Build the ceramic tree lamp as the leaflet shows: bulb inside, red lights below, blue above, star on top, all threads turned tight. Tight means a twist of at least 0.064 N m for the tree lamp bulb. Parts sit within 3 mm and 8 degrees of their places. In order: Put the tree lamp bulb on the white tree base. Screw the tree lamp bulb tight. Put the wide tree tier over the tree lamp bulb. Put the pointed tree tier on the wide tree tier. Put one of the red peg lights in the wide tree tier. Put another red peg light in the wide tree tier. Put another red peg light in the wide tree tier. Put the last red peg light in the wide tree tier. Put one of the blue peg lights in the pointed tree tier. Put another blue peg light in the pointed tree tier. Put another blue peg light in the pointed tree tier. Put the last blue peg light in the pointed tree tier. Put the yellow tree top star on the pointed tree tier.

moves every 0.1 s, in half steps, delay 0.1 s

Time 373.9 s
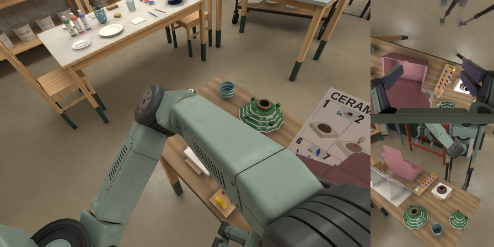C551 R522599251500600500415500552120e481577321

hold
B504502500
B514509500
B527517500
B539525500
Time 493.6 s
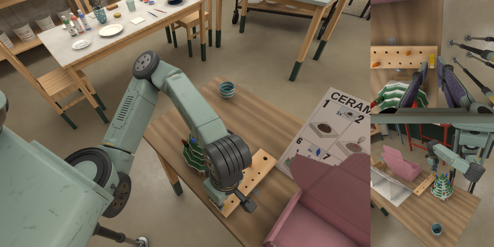C551 R513642292500600500424500435021e469586371

R500536500
R500532500
R500526500
R500520500
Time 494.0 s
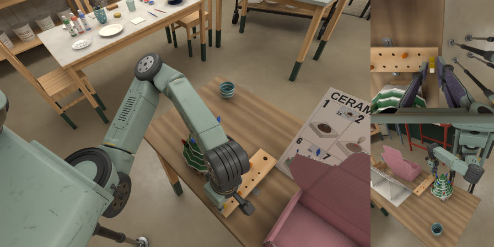C551 R513648292500600500424500435021e470588371

R500514500
R500508500
R500504500
hold
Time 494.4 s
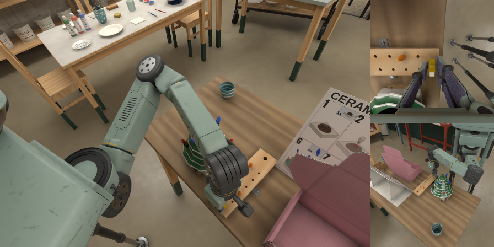C551 R513652292500600500424500435021e470590371

hold
R500500500500500500487
hold
hold
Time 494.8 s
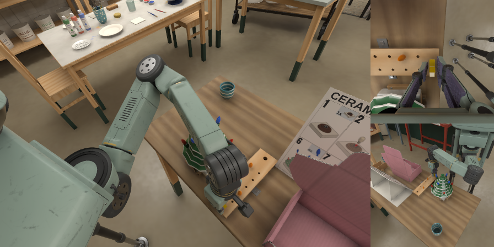C551 R513652292500600500424500435020e470590371

hold
hold
hold
R500500500500500500496
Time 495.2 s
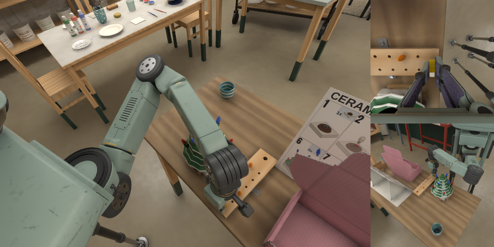C551 R513652292500600500424500435011e470590371

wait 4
R500494500
R500486500
R500472500
R498462501
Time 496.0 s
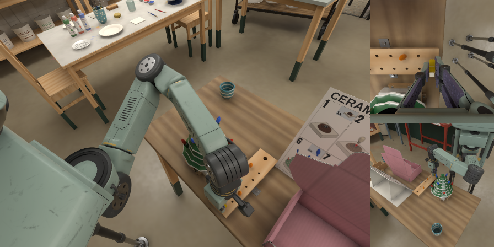C551 R513650292500600500424500435011e470589371

R499450506
R499440513
R498430531
R494420546
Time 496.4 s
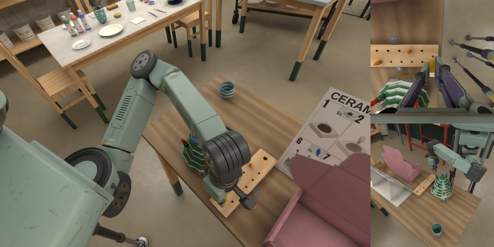C551 R512639294500600500424500435011e467586371

R490420559
R489422564
R490424569
R491426573
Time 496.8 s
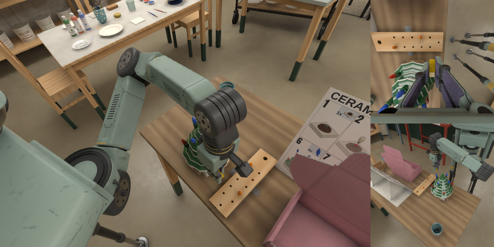C551 R510622306500600500424500435011e457584374

R489430574
R489434577e443478499
R490436579e440474496
R488440580e441470490
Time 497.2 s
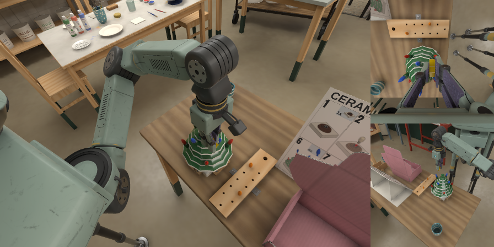C551 R508608321500600500424500435011e446582375

R488452580e444476491
R489468574e455488495
R493494552
R498512528
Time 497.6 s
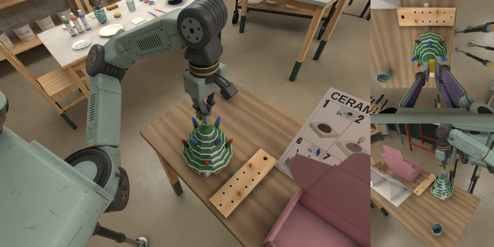C551 R506599336500600500424500435011e435578374

R500516510
hold
hold
hold
R500506500
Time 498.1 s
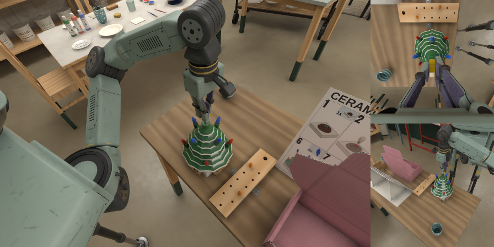C551 R506601339500600500424500435011e433580375

R500512500499498498500
R500516500e488502501
R500516500e485492496
R500514500e483486493
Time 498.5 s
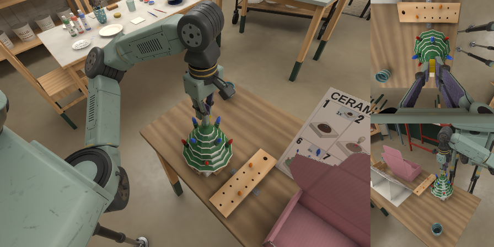C551 R506603339500600500424500434011e432580375

R500512500e484486492
R500508500
R500504500
hold
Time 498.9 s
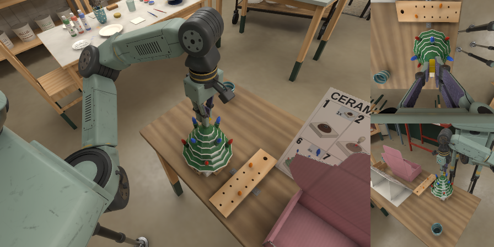C551 R506606339500600500424500435011e429578374

hold
R500502500500500500513
hold
hold
hold
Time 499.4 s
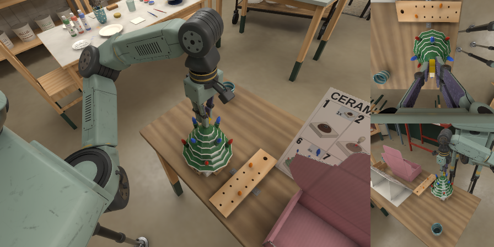C551 R506606339500600500424500435017e429578374

R500498500
R500494500
R500486500
R500474500
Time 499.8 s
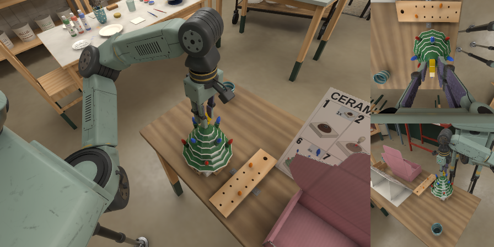C551 R506606339500600500424500435024e429578374

R500464500
R500460500
R499460498502500499540
R491462494504500495540
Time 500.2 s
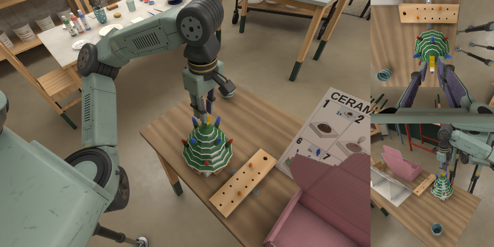C551 R506599339500600500424500435024e430575372

R481464487506500491540
R457478471509500489538
R437496459509500489500
R424508451508500487500
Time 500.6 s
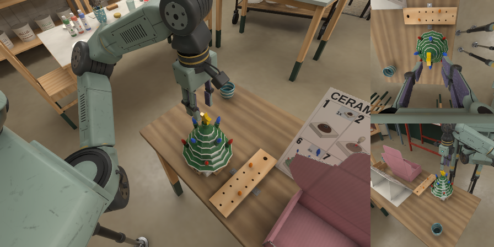C551 R502592336506600504425507435049e426572370

R424510451506500488500
R431510456507500490500
R439510460507500490500
R452506468506500488500
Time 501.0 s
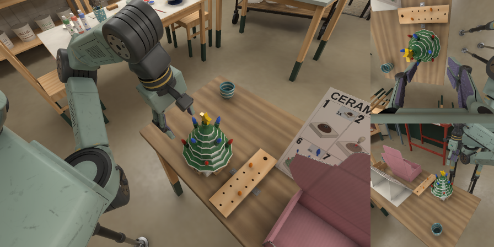C551 R487594326515598510426518436070e413575369

R467504477505500489500
R483502490
hold
R500500500
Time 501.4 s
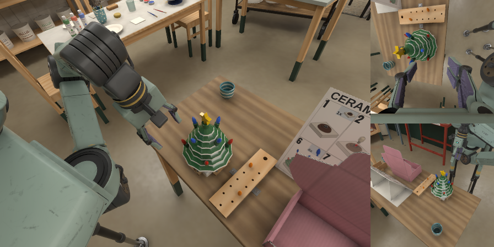C551 R479595321523596514428527436070e407577368

hold
hold
hold
hold
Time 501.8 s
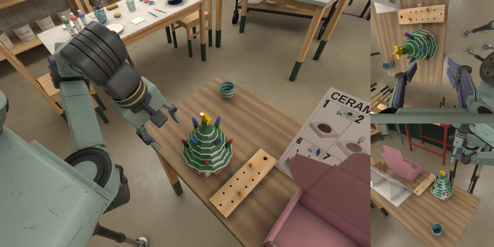C551 R479595321522597514427526436070e407577368

hold
hold
hold
hold
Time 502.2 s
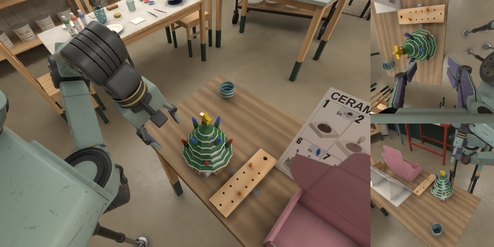C551 R479595321522597514427526436070e407577368

hold
hold
hold
hold
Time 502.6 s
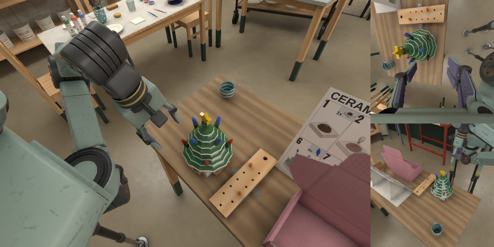C551 R479595321522597514427526436070e407577368

done
